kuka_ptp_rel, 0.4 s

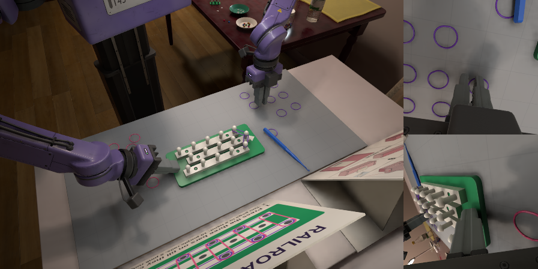R joints 72 68 70 108 -38 -27 -164, 444 -158 32, 20 76 -62, -15 -61 -78, 0. L joints 87 57 65 120 -92 -74 76, 425 196 33, 13 -4 -99, -25 -97 1, 9. Torso joints 821. Base. Camera 760 -313 612, -48 38 -79, 64 77 -1

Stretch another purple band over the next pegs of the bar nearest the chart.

R: PTP_REL {A1 0.07, A2 -0.06, A3 -0.06, A4 0.01, A5 -0.10, A6 0.04, A7 0.13}
R: GRIP(0.3)
L: PTP_REL {A1 -0.51, A2 -0.29, A3 -0.52, A4 -0.57, A5 -0.95, A6 0.99, A7 -0.18}
L: GRIP(9.6)
